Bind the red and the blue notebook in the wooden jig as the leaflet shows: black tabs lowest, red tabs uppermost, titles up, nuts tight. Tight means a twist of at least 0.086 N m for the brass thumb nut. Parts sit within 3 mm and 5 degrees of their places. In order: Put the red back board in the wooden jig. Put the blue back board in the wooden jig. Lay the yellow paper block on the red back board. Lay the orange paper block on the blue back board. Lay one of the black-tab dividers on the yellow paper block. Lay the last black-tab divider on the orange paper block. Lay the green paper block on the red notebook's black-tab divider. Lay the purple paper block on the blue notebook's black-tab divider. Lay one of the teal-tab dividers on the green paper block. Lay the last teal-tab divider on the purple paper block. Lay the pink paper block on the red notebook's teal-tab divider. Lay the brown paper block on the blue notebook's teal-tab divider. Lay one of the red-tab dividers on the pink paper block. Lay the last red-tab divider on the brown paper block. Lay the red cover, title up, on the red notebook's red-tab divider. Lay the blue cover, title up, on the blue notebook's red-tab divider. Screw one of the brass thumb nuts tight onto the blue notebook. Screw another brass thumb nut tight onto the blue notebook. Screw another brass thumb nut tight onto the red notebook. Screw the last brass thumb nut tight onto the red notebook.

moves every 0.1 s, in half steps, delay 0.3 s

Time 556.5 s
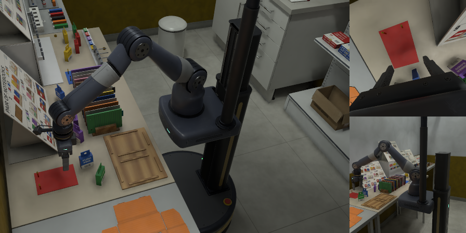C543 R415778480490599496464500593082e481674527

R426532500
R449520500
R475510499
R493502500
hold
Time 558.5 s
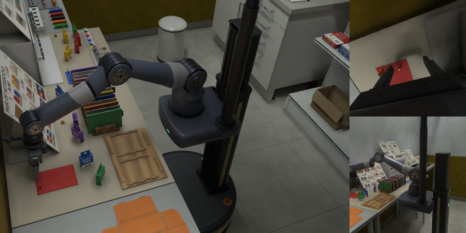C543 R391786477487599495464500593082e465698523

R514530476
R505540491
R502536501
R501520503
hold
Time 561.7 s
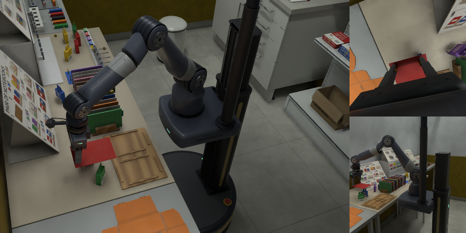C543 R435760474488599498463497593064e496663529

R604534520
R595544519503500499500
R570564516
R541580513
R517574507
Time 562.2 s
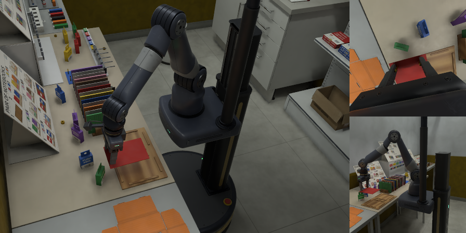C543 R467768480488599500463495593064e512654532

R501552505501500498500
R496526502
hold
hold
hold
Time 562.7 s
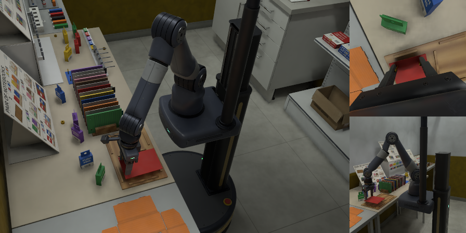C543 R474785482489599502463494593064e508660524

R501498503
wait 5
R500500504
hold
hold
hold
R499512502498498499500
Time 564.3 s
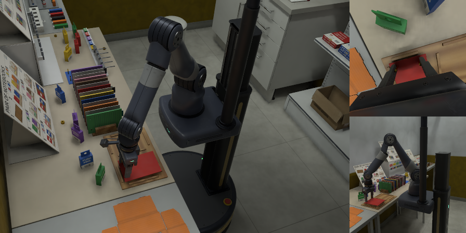C543 R474789482489599501462495592064e506661522

R498502499495500501500
R501504503489500503500
R501504503489500503500
R500502504
R501500505497500501500
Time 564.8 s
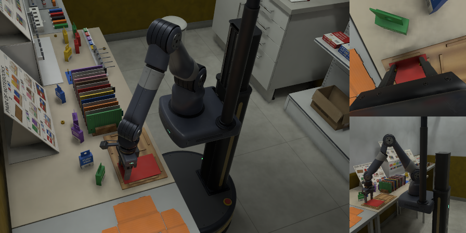C543 R474791481488599497462498592064e506662522

hold
hold
hold
hold
R501500503500500500512
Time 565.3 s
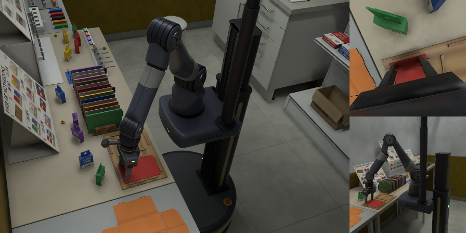C543 R474791481487599494462501592064e506661523

hold
hold
hold
R501486503500500500506
R504462505
R505436515
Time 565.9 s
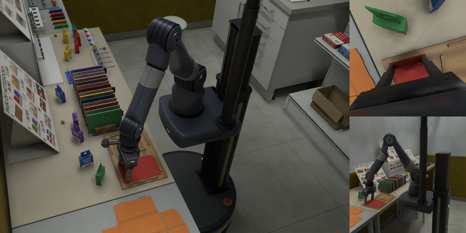C543 R474791481487599494462501593076e506661523

R503418530
R493420554501500498500
R480440581
R470458598502500497500
R467466603
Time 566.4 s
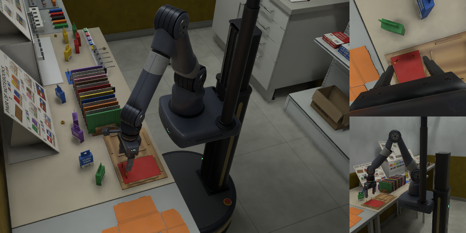C543 R474777486487599494462501592082e511655532

R463470601501500498500
R462472600502500497500
R459472604
R458474603
R456478602503500499500
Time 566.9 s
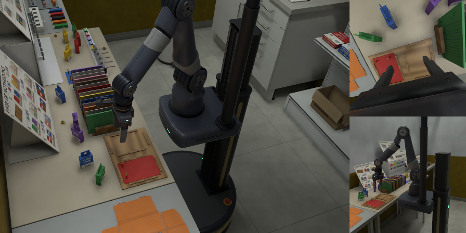C543 R466766512490599494462501592082e516647551

R453480603502500497500
R450482600502500497500
R448482599
R447484601504500498500
R446488598
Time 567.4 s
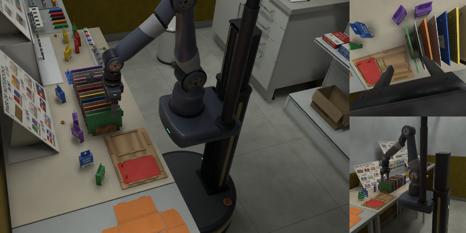C543 R452759542492600495462502592082e518645563

R445490597504500498500
R441490600
R438492601
R439496596502500497500
R437498595
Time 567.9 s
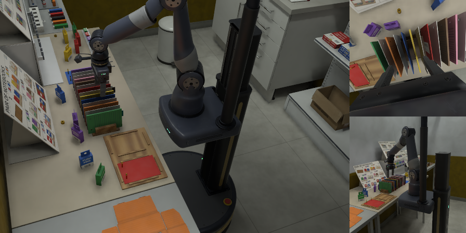C543 R439756566495600497461501592082e512646568

R435500594
R435500594503500499500
R434502591504500498500
R433504590
R432506592501502498500
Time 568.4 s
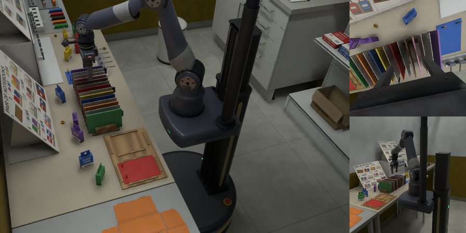C543 R420755594497600497461501592082e494654578

R431508589
R430512587503500499500
R433528581503500499500
R442550570503500499500
R458572552
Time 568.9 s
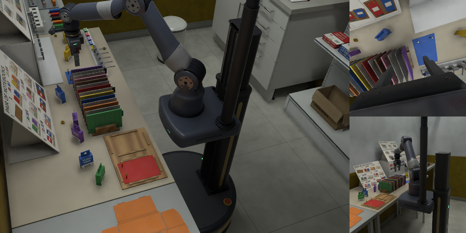C543 R401757618499600498462501592082e476669591

R477590528
R491588511502500501500
R499570502
R501540498
R504516498
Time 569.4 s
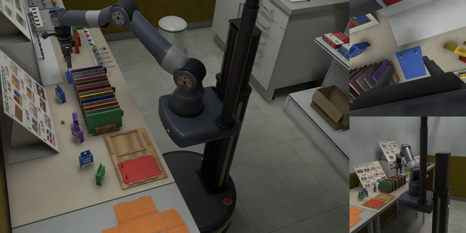C543 R392774630500600499462501592082e466685599

R503502499
hold
hold
hold
hold
hold
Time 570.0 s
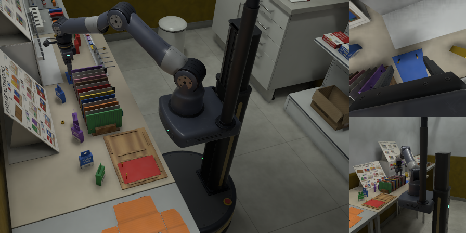C543 R392782630500600500462500592082e463689600

hold
hold
R502498497
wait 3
R500514500
R498530499500500500496
R498538499
R500536500
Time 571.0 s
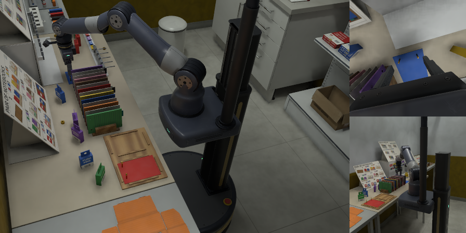C543 R392782630500600500462500592082e463690600

R503532499
R503528499
R501516498
hold
hold
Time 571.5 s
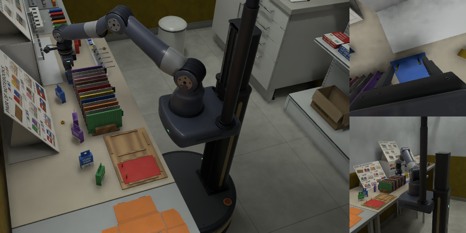C543 R391792630500600500462500592078e460695600

R503498499500500500494
hold
R502498501500500500494
hold
R503498499500500500494
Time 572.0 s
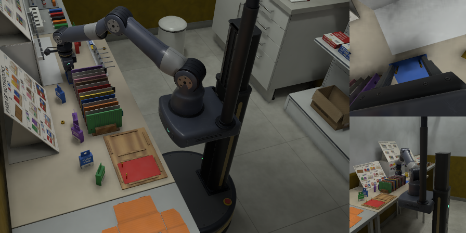C543 R391793629500600500462500592072e460695600

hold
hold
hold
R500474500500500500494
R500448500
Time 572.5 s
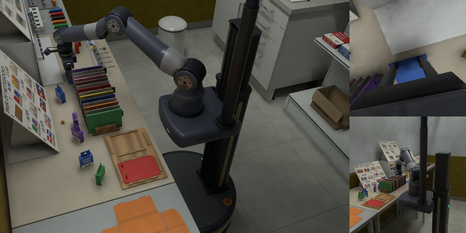C543 R391793630500600500462500592064e460695601

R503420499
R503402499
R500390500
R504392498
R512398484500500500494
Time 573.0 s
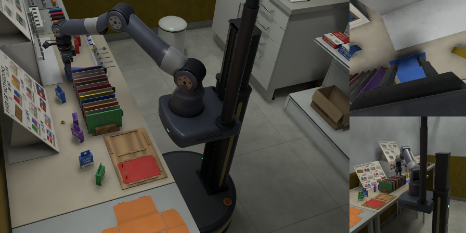C543 R391777630500600500462500592065e464688599

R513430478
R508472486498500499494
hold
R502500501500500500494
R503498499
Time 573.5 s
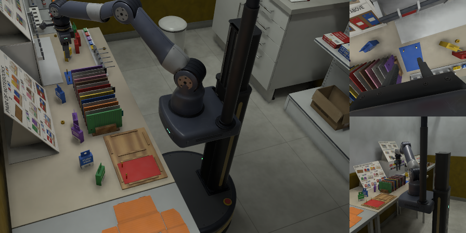C543 R393757627500600500462500592048e469679596

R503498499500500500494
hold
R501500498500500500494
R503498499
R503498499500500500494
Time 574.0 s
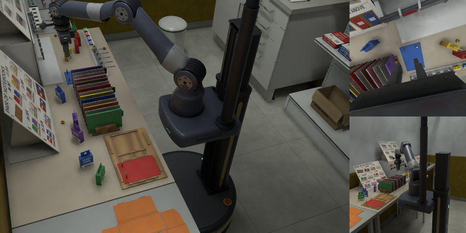C543 R393757627500600500462501592035e469679596

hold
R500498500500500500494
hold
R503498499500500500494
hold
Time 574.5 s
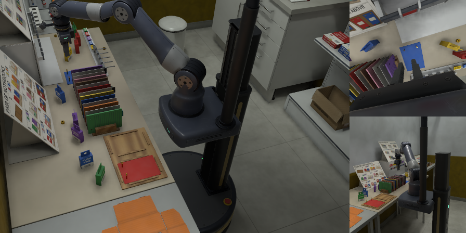C543 R393757627500600499462501592018e469679596

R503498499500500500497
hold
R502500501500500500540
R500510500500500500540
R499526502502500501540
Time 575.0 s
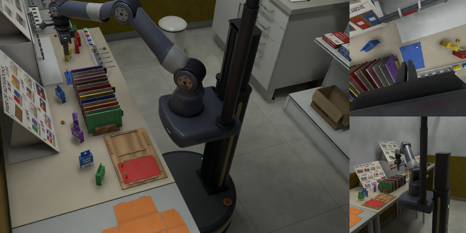C543 R393757627501600499462501592006e469679596

R496538502501502503540
R495544504499502502540
R496548507500502500540
R496546507500500500539
R495548504502500501500
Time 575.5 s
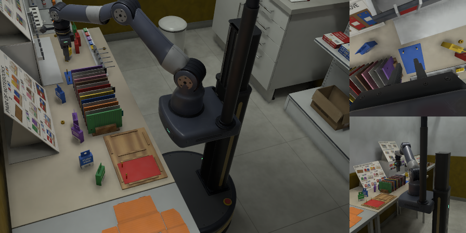C543 R392765627500600499463501593043e467682597

R495548504502502501500
R496544502
R497538505
R498526503
hold
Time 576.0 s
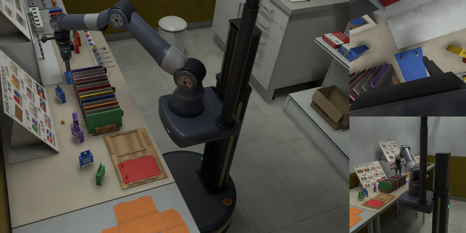C543 R390778629500600500464500593082e463688599

hold
hold
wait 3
R503514499
R503530499500502500496
R503540499
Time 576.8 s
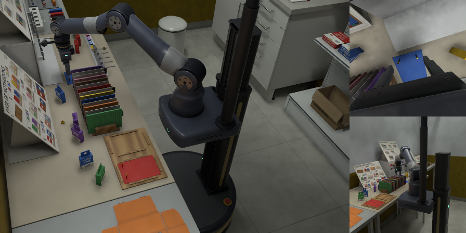C543 R390781629500600500464500593082e462690599

R503538499
R503536499
R501528498
R501516498
hold
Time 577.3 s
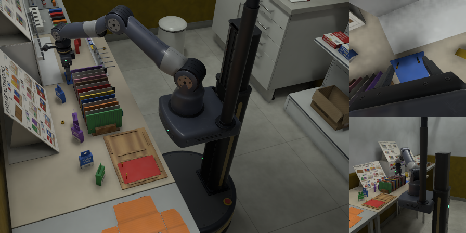C543 R390790629500600500465500594078e460695600

hold
R502496501499500502494
hold
R503498499500500500494
R501500498500500500494
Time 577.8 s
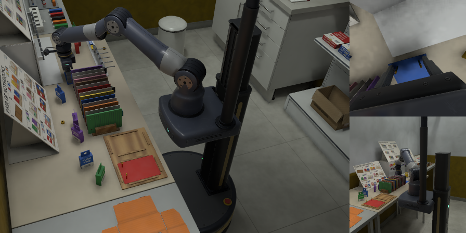C543 R390793629500600500465500594078e460696600

R501500498500500500494
R502498501500500500494
hold
hold
R503498499500500500494
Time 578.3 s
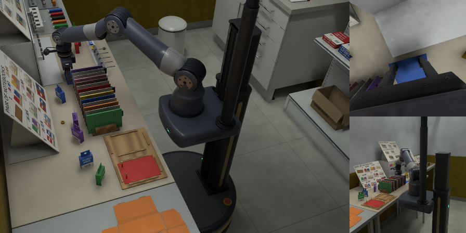C543 R390793629500600500465500594065e460696600

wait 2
R501474498
R501446498
R501420498
R502402501
R502392501
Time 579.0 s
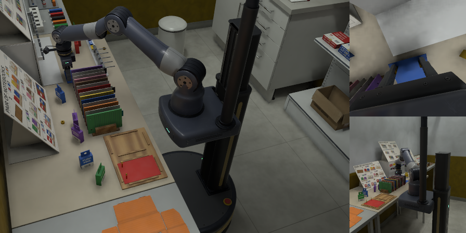C543 R390790629500600500465500593064e460695600

R504390498
R513396482
R524410463
R539440437
R553466415499498497500
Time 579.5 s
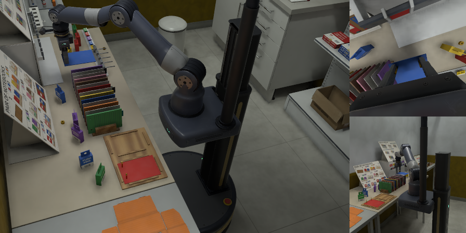C543 R391760628499600500465500594064e467681597

R559486407
R559490405
R560492406498500499500
R560492406
R560496406498500496500
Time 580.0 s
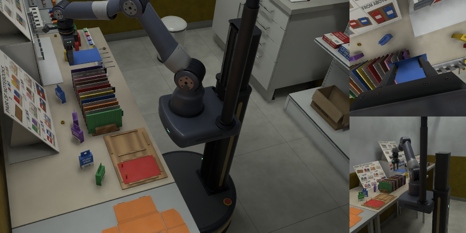C543 R404752606500600500464500593064e480664585

R559498405
R557500408
R558502409498500499500
R559506407497500498500
R559506407
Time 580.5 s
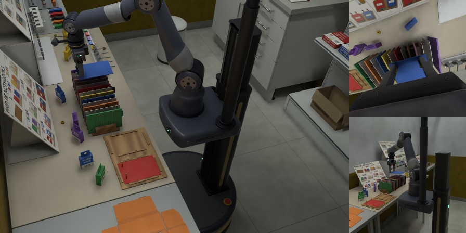C543 R420751581502600499464502593064e493654573

R558508406499500497500
R557510408
R557514408498498496500
R557516411
R557518408
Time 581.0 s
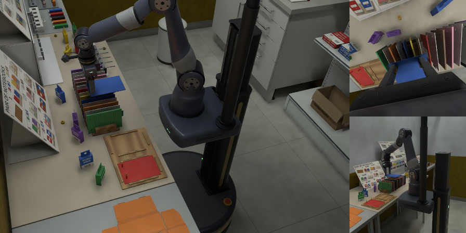C543 R435753555503600498464503593064e504649565

R557520408498500499500
R556524410
R556532413497500498500
R548550426
R538570439
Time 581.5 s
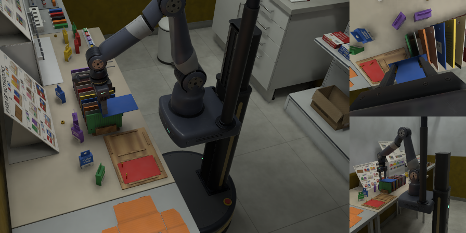C543 R451759530504600497464504593064e509648557

R525588461
R515590483498500499500
R508578495
R503554499
R502526501
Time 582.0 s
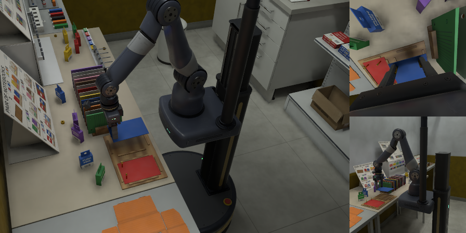C543 R460779516506600496464506593064e501653546

hold
hold
hold
hold
hold
R500500504
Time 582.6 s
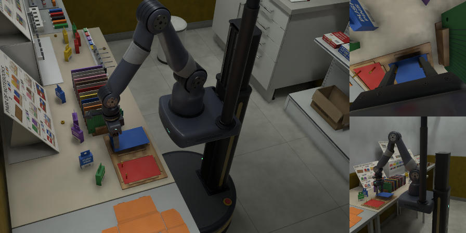C543 R460786516506600496464506593064e496656543

hold
hold
hold
R500498500
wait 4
R500514500
R499526497501500498500
R498522499
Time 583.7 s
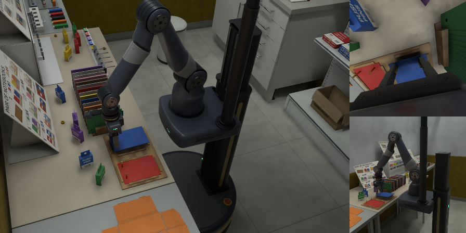C543 R460786516506600496464506593064e496656543

R496512502
R495506504
R495502504
R498502503502500504500
R499504502504500509500
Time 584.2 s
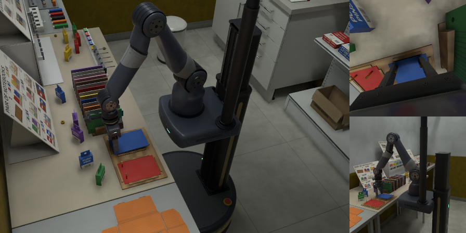C543 R460791516506600496464506593064e492659541

R500504500506500510500
R503502499503500506500
hold
R502500501
hold
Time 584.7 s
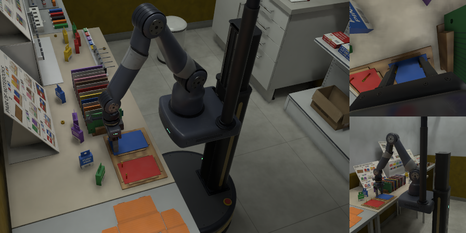C543 R459792516502600499463502593064e493659540

hold
R502500501500500500500
hold
hold
R501500503500500500512
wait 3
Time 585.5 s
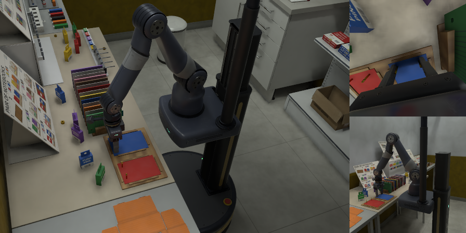C543 R460792516500600499463501593067e493659539

R500494500
R500476500
R504456505
R525442517
R549436531
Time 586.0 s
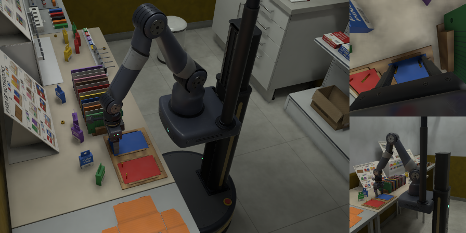C543 R459791516500600500463501593076e493659540

R564434540
R563442542
R551456535
R537468524
R518484513
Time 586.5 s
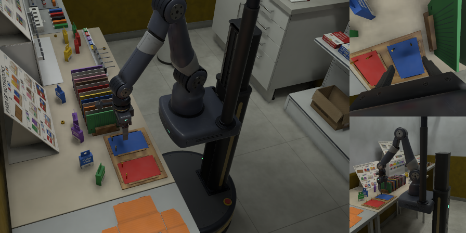C543 R470775523500600499463501593076e509649550

hold
R500500500
hold
hold
hold
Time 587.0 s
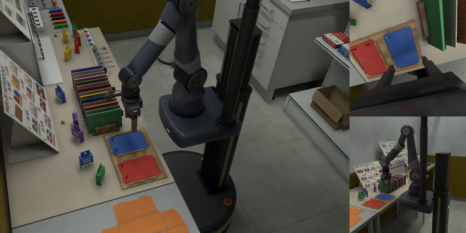C543 R476770527500600499463501593076e520645558

B498499500
B490496500
B480493500
B470489500
R502498504 B461485501
B453482501
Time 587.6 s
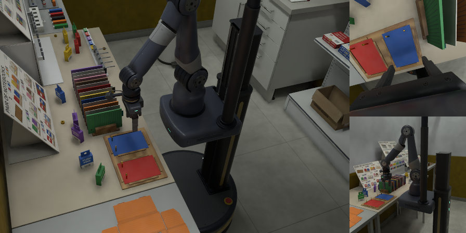C543 R478770528500600500463500593076e521645559

B445480501
B441478500
B438477500
B438477501
B439477501
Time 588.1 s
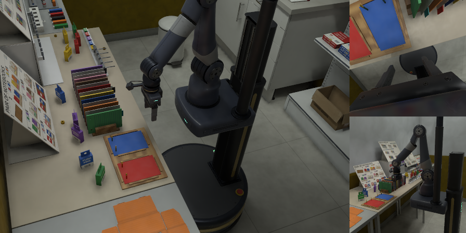C543 R501770548500600500463500593076e544645579

B442478501
B446480500
B451482500
B460485501
B469488501
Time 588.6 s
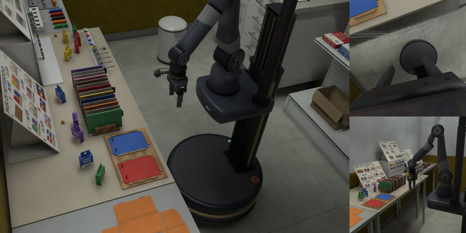C543 R527770571500600499463501593076e570645602

B480492500
B490496500
hold
hold
hold
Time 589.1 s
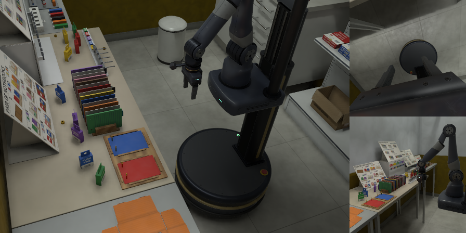C543 R538769582500600499463501593076e581645612

hold
R478506494494500510494
R451514485488502521500
R422522479485502529494
R400524476481502535500
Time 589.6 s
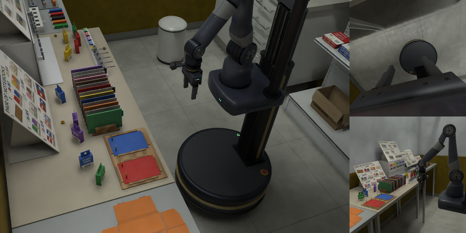C543 R537770581499600499463501593076e582645613

R388524478478500541494
R383518482479500543500
R380514487480502546494
R382510491480502549500
R383504498479500551494
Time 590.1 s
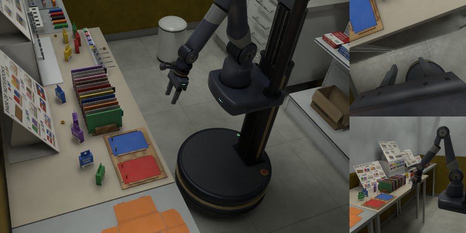C543 R513776575469594483463505593060e571648608

R387498507481500552500
R395492512481502552494
R405490518483502553500
R416488525483502553494
R431486526485504549500
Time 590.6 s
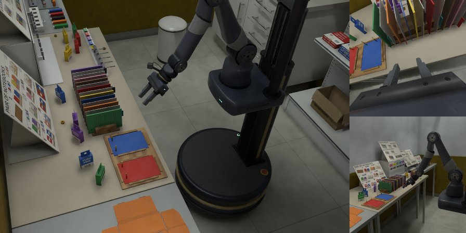C543 R482778574433567469461505592043e551658604

R451490524488504540494
R469494517493502528500
R484496507497502517494
hold
R502500501500500500494
